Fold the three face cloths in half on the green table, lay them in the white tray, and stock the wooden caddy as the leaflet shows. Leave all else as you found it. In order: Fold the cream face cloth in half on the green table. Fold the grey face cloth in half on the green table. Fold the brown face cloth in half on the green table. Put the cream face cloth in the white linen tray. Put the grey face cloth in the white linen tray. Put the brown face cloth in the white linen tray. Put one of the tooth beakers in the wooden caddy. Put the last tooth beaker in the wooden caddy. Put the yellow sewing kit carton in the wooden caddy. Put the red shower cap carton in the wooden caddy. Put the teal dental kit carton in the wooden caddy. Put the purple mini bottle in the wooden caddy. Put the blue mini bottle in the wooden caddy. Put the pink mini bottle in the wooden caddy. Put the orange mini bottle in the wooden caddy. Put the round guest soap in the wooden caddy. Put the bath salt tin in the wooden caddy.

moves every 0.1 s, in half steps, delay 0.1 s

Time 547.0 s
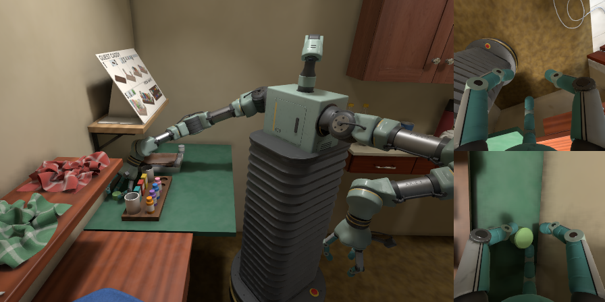C525 R382669490453578459414468539041t500470647i523513647m475515647e466606555 L598652389500600500509500400060t500538646i533481646m467481646e662563383

R501496503t500505497i493496497m507495496
Rt500505498m507495497
Rt500507498i494497498m507495498
Ri497499499m505494498
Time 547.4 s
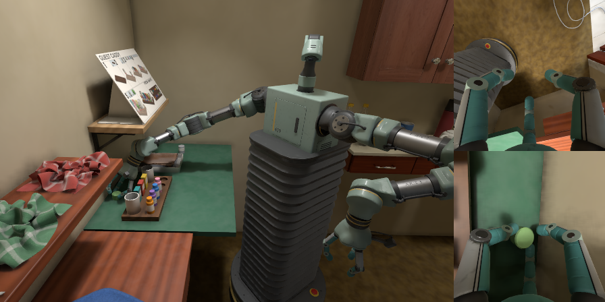C525 R382669490453578459414468539035t500471646i518510644m477515646e466606555 L598652389500600500509500400060t500538646i533481646m467481646e662563383

R504496502
Rt500505499m504492498
hold
hold
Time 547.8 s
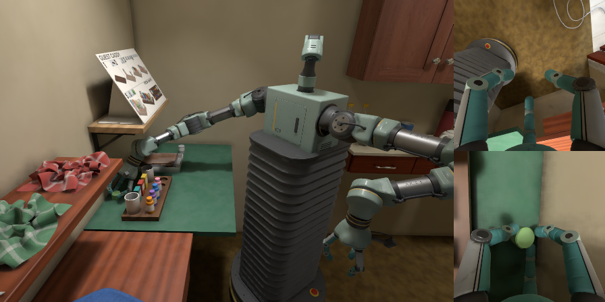C525 R382668490453578458414468539033t500472646i516509644m478516646e466606555 L598652389500600500509500400060t500538646i533481646m467481646e662563383

R502488501
R504476502497502501500
R504462502495500506500
R505456503491500509500
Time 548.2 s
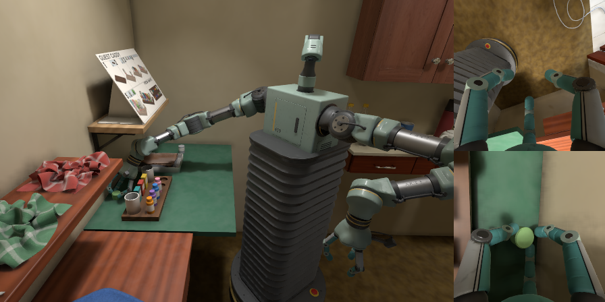C525 R382667490453578458414468540034t500471647i516509644m477515646e465606556 L598652389500600500509500400060t500538646i533481646m467481646e662563383

R505456503488498514500
R504458504486498515500
R507458504485496517500i501500501m504493498
R506458505485496517500
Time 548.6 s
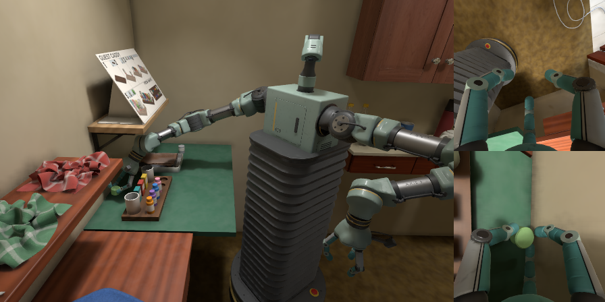C525 R382660490448572454416465541034t500471647i516509644m477515646e466605563 L598652389500600500509500400060t500538646i533481646m467481646e662563383

R508456506485496517500
R508456506483498516500t500505498
R512456508483498516500
R516454508483500516500m504494498
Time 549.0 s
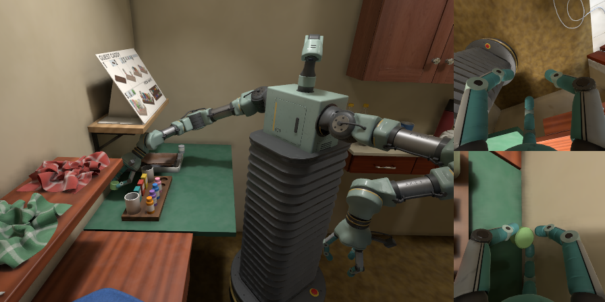C525 R383653491442562447419460543034t500471647i517510645m476515646e468605570 L598652389500600500509500400060t500538646i533481646m467481646e662563383

R523454512485500517500m504493498
R529454514486500515500t500506498i499500499
R534460517488500514500
R541464521491500509500m505493497
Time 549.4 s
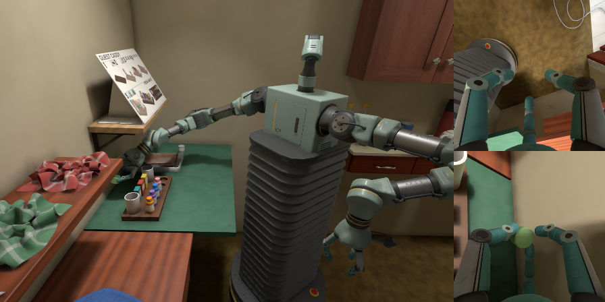C525 R386646492437551442423457546034t500471646i516510645m476514647e471607578 L598652389500600500509500400060t500538646i533481646m467481646e662563383

R548474524
R552478526
R555484528
R555484528503500499500
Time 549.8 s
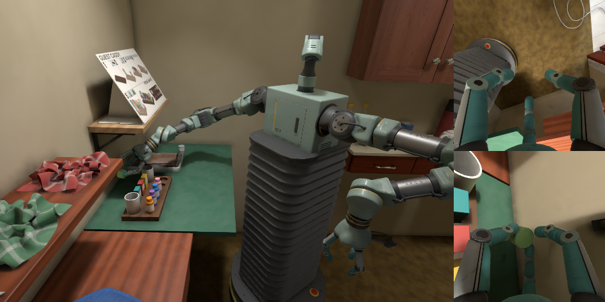C525 R394640496435546440424456548034t500471646i516509644m476514646e476608588 L598652389500600500509500400060t500538646i533481646m467481646e662563383

R556488531504498496500
R556488531505498494500
R555490532505500494500e512468542
R556490531505500494500e512468538
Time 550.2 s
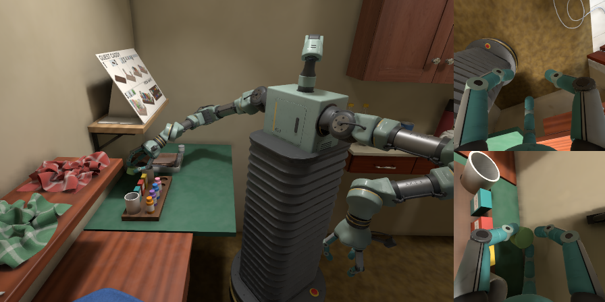C525 R403639500436549440423456547034t500471646i516509644m476514646e479605594 L598652389500600500509500400060t500538646i533481646m467481646e662563383

R554492530508500493500
R553494529509500491500
R550500525511500488500
R549506522512500486500
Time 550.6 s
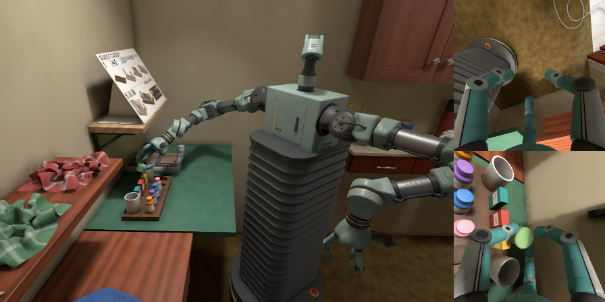C525 R413638506438554443421458545034t500471646i516509644m476514646e482599602 L598652389500600500509500400060t500538646i533481646m467481646e662563383

R549512518513500484500
R547514517515500483500
R546516516515500483500
R542520514515498483500
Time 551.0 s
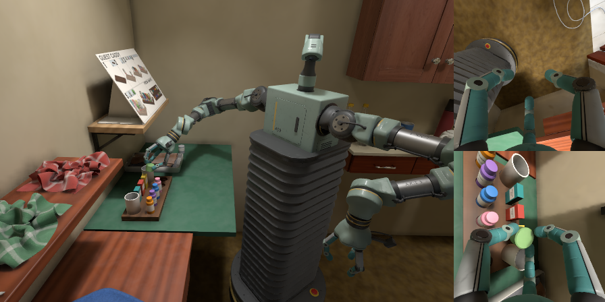C525 R420640509443563447418461542034t500471646i516509644m476514646e482596604 L598652389500600500509500400060t500538646i533481646m467481646e662563383

R537526512514498485500
R529536508514498485500
R522546505513500487500
R517554502513500488500
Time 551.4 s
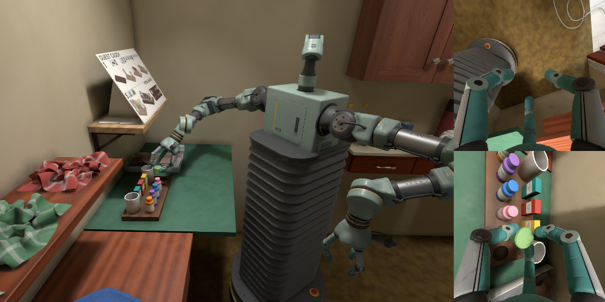C525 R427646511450573453414466538034t500471646i516509644m476514646e481596603 L598652389500600500509500400060t500538646i533481646m467481646e662563383

R513558502509500491500
R509558500
R504550502
R502538501
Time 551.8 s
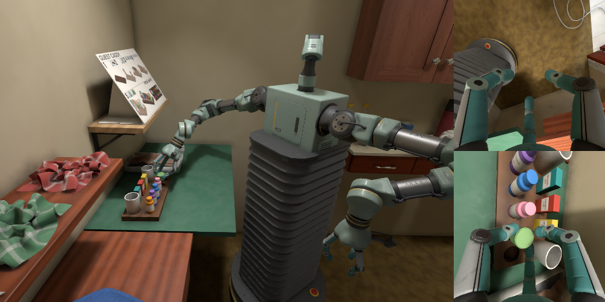C525 R429656511454578457412469537034t500471646i516509644m476514646e482600601 L598652389500600500509500400060t500538646i533481646m467481646e662563383

R502522501
hold
R502500501
hold
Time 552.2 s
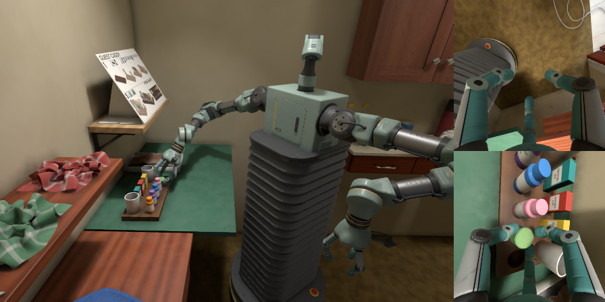C525 R429660511454578457412469537034t500471646i516509644m476514646e482602601 L598652389500600500509500400060t500538646i533481646m467481646e662563383

hold
hold
hold
Rm504493498
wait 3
R501500503
R499502502
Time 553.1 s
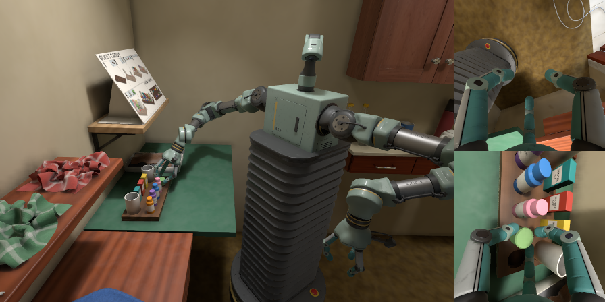C525 R429660511454578457412469537034t500471646i516509644m476514646e482602601 L598652389500600500509500400060t500538646i533481646m467481646e662563383

R499504502
R499504502
R499504502
R499504502
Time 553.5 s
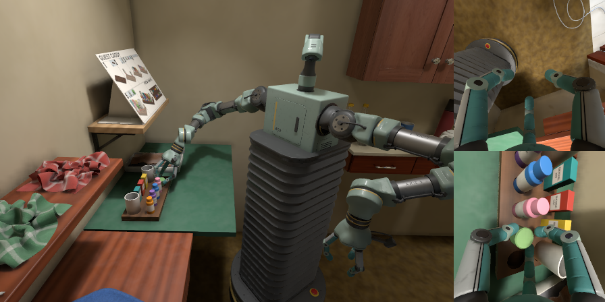C525 R429661511454578457412469537034t500471646i516509644m476514646e482602600 L598652389500600500509500400060t500538646i533481646m467481646e662563383

R499502502
hold
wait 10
R499498502
R499500502
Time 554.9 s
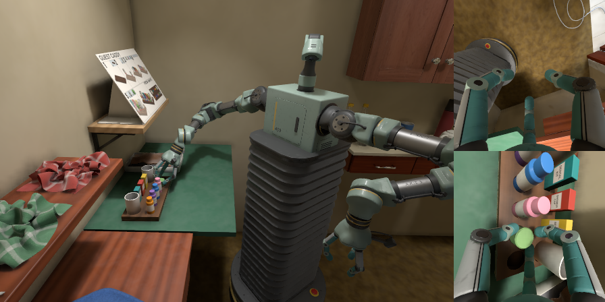C525 R428662511454578457412469537034t500471646i516509644m476514646e482603600 L598652389500600500509500400060t500538646i533481646m467481646e662563383

hold
R502502501
R502502501
R502504501
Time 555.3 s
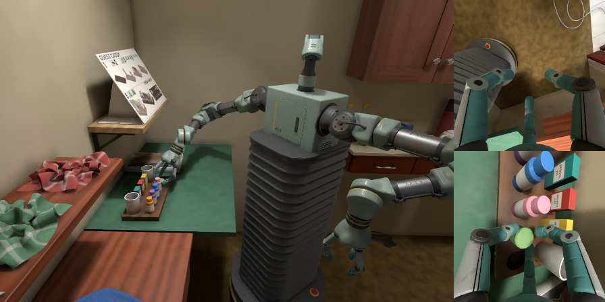C525 R428663511454578457412469537034t500471646i516509644m476514646e482603600 L598652389500600500509500400060t500538646i533481646m467481646e662563383

R502504501
R502504501
R501504503
R501504503
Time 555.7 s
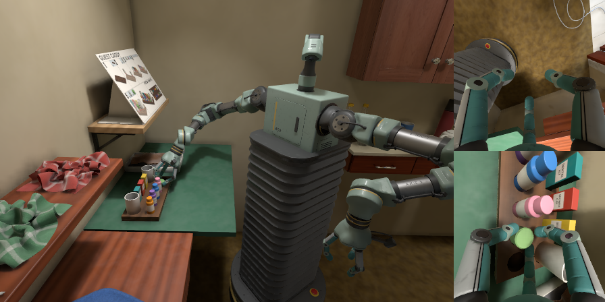C525 R428664511454578457412469537034t500471646i516509644m476514646e482604600 L598652389500600500509500400060t500538646i533481646m467481646e662563383

R501506503
R502506501
R502506501
R502506501
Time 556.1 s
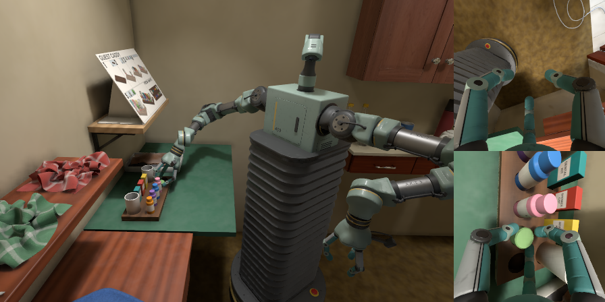C525 R428665511454578457412469536034t500471646i516509644m476514646e482605600 L598652389500600500509500400060t500538646i533481646m467481646e662563383

hold
hold
hold
hold
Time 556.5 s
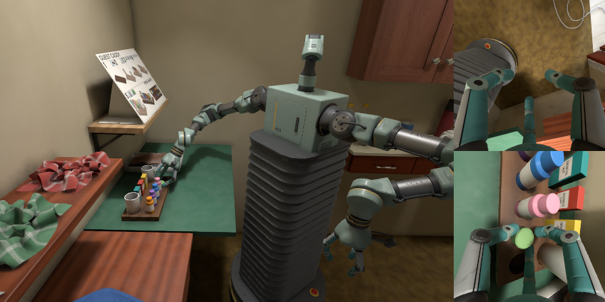C525 R428666511454578457412469537034t500472646i516509644m475514647e483605600 L598652389500600500509500400060t500538646i533481646m467481646e662563383

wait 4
Rt500503499m503496499
Rt500501500m500499500
Rt500499500i501501500m499501500
Rt500497500i503502500m497501500
